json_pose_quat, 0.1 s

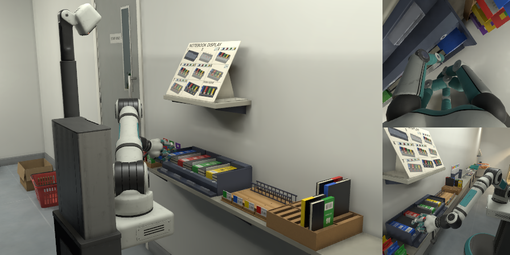R 573 621 105, 91 9 -40, 41 -5 91, 36, tips 0 -21 145, -15 4 116, 17 24 146, -17 23 147, 20 8 90. Base. Camera -465 -1173 637, 54 82 -19, 84 -55 -2
{"arm": {"position": [0.573, 0.621, 0.105], "rotation": [0.348, 0.590, 0.595, 0.420], "gripper": 0.036, "thumb": [0.000, -0.021, 0.145], "index": [-0.015, 0.004, 0.116], "middle": [0.017, 0.024, 0.146], "ring": [-0.017, 0.023, 0.147], "little": [0.020, 0.008, 0.090]}, "base": [0.000, 0.000, 0.000]}

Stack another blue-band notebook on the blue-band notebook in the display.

{"arm": {"position": [0.568, 0.620, 0.108], "rotation": [0.350, 0.589, 0.594, 0.421], "gripper": 0.040, "thumb": [0.000, -0.028, 0.149], "index": [-0.017, 0.005, 0.112], "little": [0.020, 0.007, 0.094]}}
